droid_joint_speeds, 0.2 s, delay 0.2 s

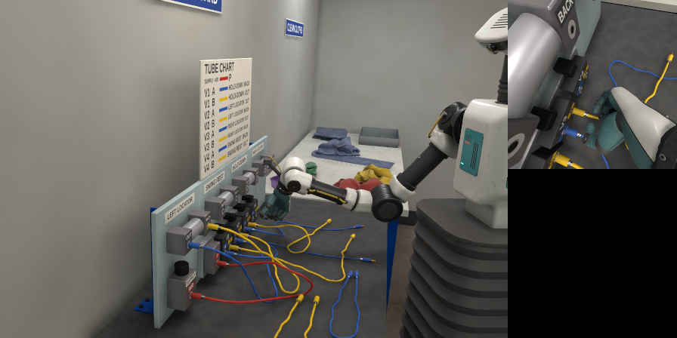R joints 25 15 83 -3 -89 122, 560 -392 927, 60 24 -77, -30 -82 -49, 10, tips 18 29 107, 18 65 108, 6 44 74, -10 40 66, -21 39 61. Torso joints 425. Base. Camera 694 1066 1510, -7 -96 -26, -100 6 3

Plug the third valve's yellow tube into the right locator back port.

[-0.04, -0.21, -0.04, -0.68, -0.44, 0.44, 0.89, 0.000, 0.000, 0.000, 0.000, 0.000, 0.000, 0.000, 0.000, 0.000, 0.000, 0.000, 0.000, 0.000, 0.000, 0.000, 0.000, 0.000, 0.000, 0.00]
